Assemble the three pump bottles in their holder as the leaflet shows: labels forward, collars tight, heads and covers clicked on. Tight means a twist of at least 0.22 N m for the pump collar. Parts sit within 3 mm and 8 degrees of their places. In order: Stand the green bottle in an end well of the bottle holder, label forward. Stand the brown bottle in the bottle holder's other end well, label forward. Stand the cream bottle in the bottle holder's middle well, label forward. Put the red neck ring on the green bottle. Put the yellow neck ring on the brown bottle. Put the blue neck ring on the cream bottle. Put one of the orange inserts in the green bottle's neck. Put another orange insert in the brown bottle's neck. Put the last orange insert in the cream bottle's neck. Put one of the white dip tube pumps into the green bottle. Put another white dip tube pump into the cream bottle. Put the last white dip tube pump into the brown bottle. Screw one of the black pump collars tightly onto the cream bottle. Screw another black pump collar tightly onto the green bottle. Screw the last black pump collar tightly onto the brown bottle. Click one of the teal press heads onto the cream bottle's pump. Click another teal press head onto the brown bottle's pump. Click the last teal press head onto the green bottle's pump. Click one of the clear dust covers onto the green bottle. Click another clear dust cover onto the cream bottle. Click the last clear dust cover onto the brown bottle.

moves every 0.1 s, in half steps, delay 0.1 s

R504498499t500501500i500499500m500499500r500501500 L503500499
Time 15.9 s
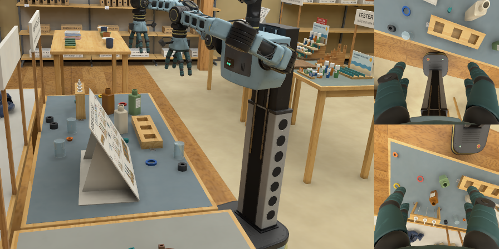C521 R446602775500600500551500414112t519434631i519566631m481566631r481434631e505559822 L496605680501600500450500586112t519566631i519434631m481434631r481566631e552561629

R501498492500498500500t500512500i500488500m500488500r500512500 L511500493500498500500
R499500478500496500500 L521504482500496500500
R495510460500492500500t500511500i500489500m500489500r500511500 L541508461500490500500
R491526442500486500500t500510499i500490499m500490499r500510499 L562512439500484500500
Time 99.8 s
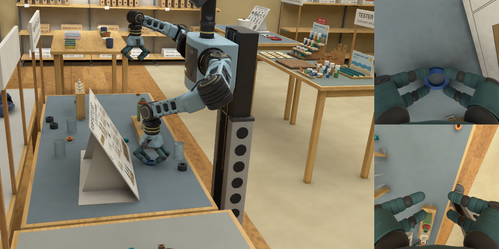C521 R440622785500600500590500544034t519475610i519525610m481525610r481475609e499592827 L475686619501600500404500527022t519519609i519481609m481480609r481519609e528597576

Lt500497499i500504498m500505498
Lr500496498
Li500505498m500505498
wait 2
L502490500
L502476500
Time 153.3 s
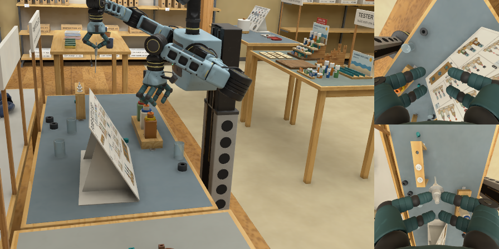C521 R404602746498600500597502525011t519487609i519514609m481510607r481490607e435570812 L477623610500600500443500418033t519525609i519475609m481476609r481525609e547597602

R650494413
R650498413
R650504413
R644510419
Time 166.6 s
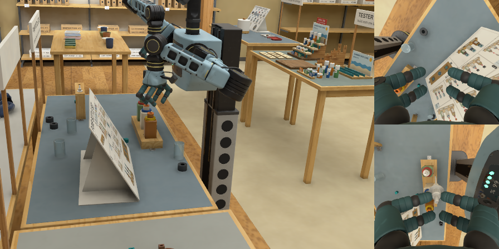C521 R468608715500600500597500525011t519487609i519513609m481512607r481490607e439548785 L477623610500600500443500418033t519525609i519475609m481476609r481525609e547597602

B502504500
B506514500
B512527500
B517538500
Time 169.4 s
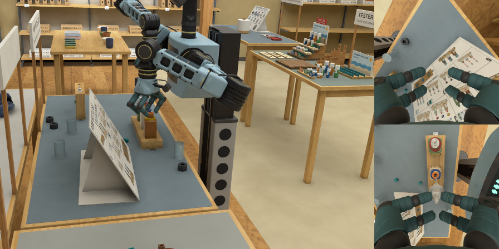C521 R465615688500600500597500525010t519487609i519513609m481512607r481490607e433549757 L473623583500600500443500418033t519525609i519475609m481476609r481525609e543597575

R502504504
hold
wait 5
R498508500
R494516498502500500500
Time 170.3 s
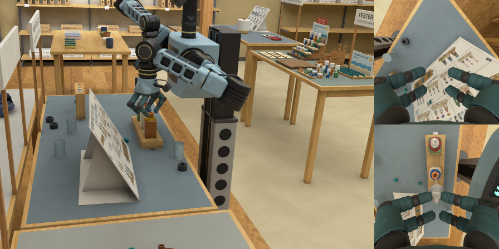C521 R465616689500600500597500525010t519487609i519513609m481512607r481490607e433550757 L473623583500600500443500418033t519525609i519475609m481476609r481525609e543597575

R494522498
R496524500
R500528502
R502534504
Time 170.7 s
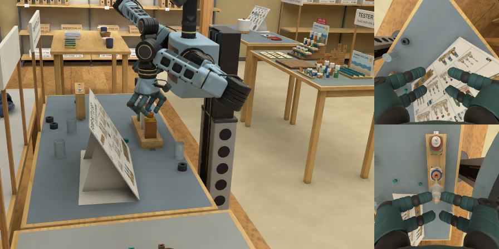C521 R464620688500600501597500525010t519487609i519513609m481512607r481490607e432551755 L473623583500600500443500418033t519525609i519475609m481476609r481525609e543597575

R502556502
R502580502
R502598502
R502606502
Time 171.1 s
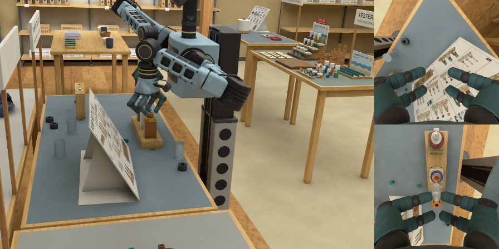C521 R464630688500600501597500525010t519487609i519513609m481512607r481490607e429554751 L473623583500600500443500418033t519525609i519475609m481476609r481525609e543597575

R502596504
R502580504
R504558504
R502538504
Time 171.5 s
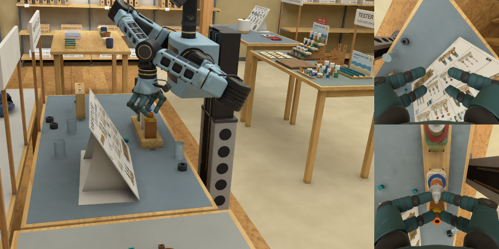C521 R464647688500600501597499525010t519487609i519513609m481512607r481490607e427559745 L473623583500600500443500418033t519525609i519475609m481476609r481525609e543597575

R502520502
hold
R502502502
hold
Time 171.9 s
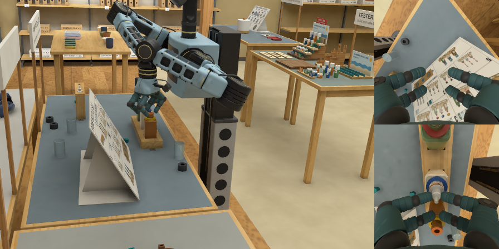C521 R464650688500600501597500525010t519487609i519513609m481512607r481490607e427559744 L473623583500600500443500418033t519525609i519475609m481476609r481525609e543597575

hold
Rt500501499i500498498
Rt500500499i500499500
Rt500498500i500502500m500502500r500498500
Rt500496500i500504500m500505500r500495500
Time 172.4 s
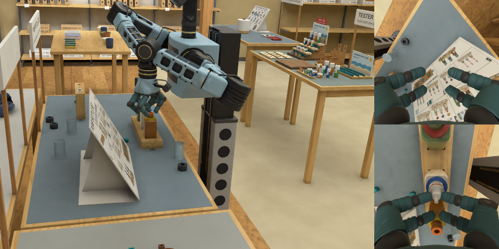C521 R464650688500600501597500525012t519486609i519514609m481512607r481490607e427559744 L473623583500600500443500418033t519525609i519475609m481476609r481525609e543597575

Rt500494500i500507500m500506501r500491501
Rt500494500m500506502
Rt500497500i500503500r500494502
Rm500503501
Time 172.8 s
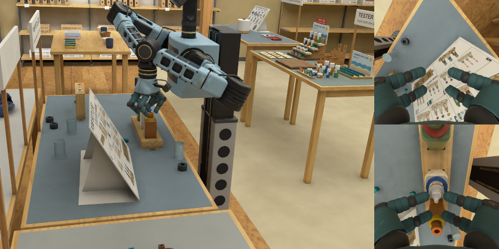C521 R464650688500600501597500525024t519480609i519520610m481517608r481483608e427559744 L473623583500600500443500418033t519525609i519475609m481476609r481525609e543597575

R502492502m500502501r500498501
R502478502
R498458504m500501501r500499500
R492438508r500499500
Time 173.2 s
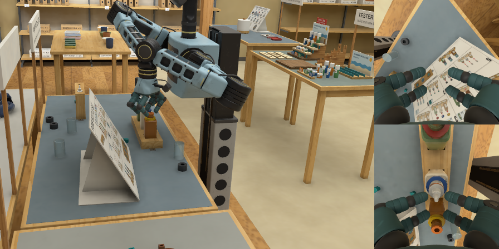C521 R464648688500600501597500525024t519480609i519520610m481520609r481480609e427558745 L473623583500600500443500418033t519525609i519475609m481476609r481525609e543597575

R469428520m500501500
R438430539
R405440557
R378454570500500500500
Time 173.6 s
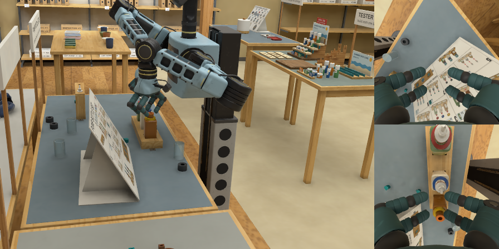C521 R457636692500600500597500525024t519480609i519520610m481520609r481480609e428557761 L473623583500600501443500418033t519525609i519475609m481476609r481525609e543597575

R366466579e520530627
R360476581e524534613
R360482583e527534597
R358488583502500502500
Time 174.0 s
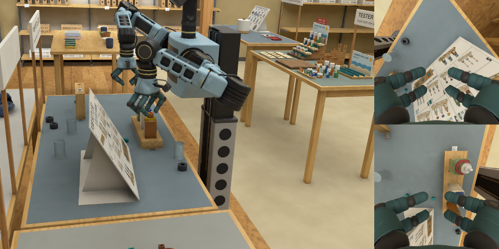C521 R434630704501600499597499525024t519480609i519520610m481521609r481480609e432563782 L473623583500600501443500418033t519525609i519475609m481476609r481525609e543598575

R358492585
R358494585
R360496583
R366500579
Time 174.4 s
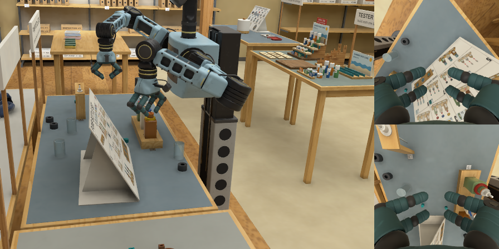C521 R409629718501600499597499525024t519480609i519520610m481521609r481480609e434570791 L473623583500600500443500418033t519525609i519475609m481476609r481525609e543598575

R376502574
R389504567e496506498
R405506557500500504500
R422510548
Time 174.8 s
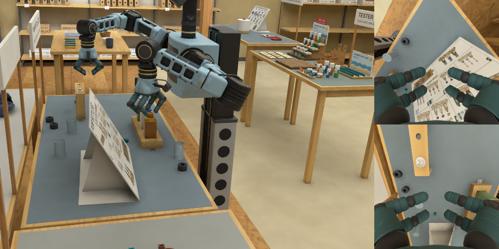C521 R388629730501600500597499525024t519480609i519520610m481521609r481480609e434572791 L473623583500600500443500418033t519525609i519475609m481476609r481525609e543598575

R444520535
R469534520
R486538509
R496534504
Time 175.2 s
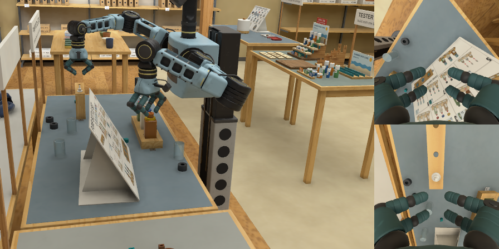C521 R379633736501600499597500525024t519480609i519520610m481521609r481480609e432574791 L473622583500600500443500418033t519525609i519475609m481476609r481525609e543598575

R500522502
hold
hold
hold
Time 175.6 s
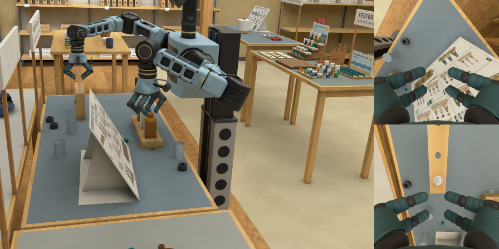C521 R379637736500600500597500525024t519480609i519520610m481521609r481480609e432575791 L473622583500600500443500418033t519525609i519475609m481476609r481525609e543598575

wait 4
R504510502
R506524504
R506544506
R506558506
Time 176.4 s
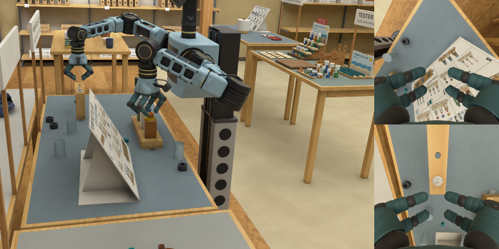C521 R379639736500600500597500526024t519480609i519520610m481521609r481480609e432576791 L473623583500600500443500418033t519525609i519475609m481476609r481525609e543598575

R504562504
R504558504
R504544502500500500500
R502528500
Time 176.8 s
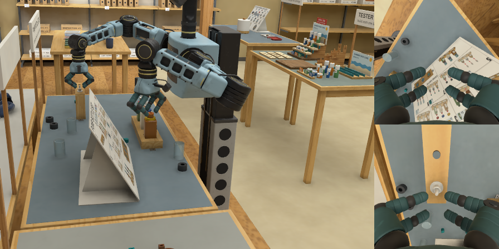C521 R379650737500600500597500525024t519480609i519520610m481521609r481480609e431580791 L473623583500600500443500418033t519525609i519475609m481476609r481525609e543598575

R502514500
R502506502
hold
Rt500505500i500494500m500495500r500505500
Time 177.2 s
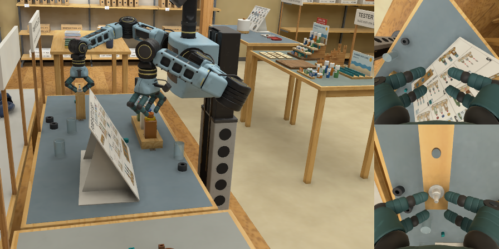C521 R380653736500600500597500525024t519480609i519520610m481521609r481480609e431580791 L473623583500600500443500418033t519525609i519475609m481476609r481525609e543598575

hold
R502498500t500505500m500495500r500505500
Rt500505500i500495500m500495500r500505500
Rt500501500i500498499m500499500r500501500
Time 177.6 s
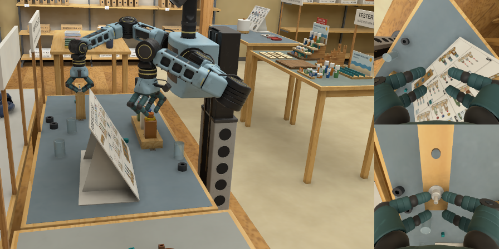C521 R380653737500600500597500525014t519485609i519515610m481516609r481484609e431580791 L473623583500600500443500418033t519525609i519475609m481476609r481525609e543598575

Rt500502498i500496497m500497498r500503498
Ri500496497m500497498r500503498
Rt500503498i500495497m500496498r500504498
hold
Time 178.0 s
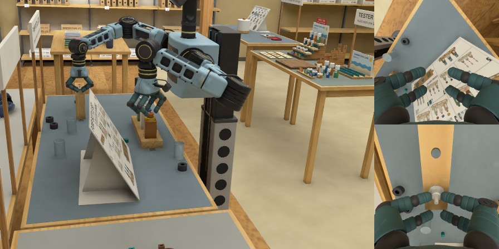C521 R380653736500600500597500525011t519486608i519513609m481513608r481488608e431580791 L473623583500600500443500418033t519525609i519475609m481476609r481525609e543598575

hold
hold
R502486502
R502468502
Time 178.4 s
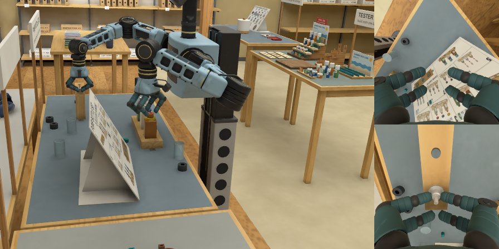C521 R380652736500600500597500525011t519486608i519513609m481511607r481490607e431580791 L473623583500600500443500418033t519525609i519475609m481476609r481525609e543598575

R502440502
R502416500e506470498
R502388500e510456497
R502366500
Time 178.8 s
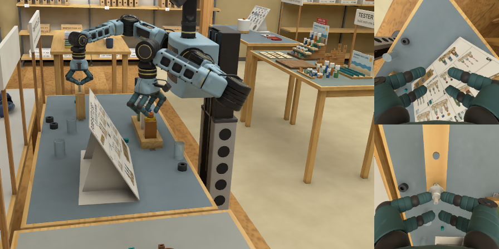C521 R380639737500600500597500525011t519486608i519513609m481510607r481490607e433576792 L473622583500600500443500418033t519525609i519475609m481476609r481525609e543598575

R502362500
R508368496
R527384479
R554400459
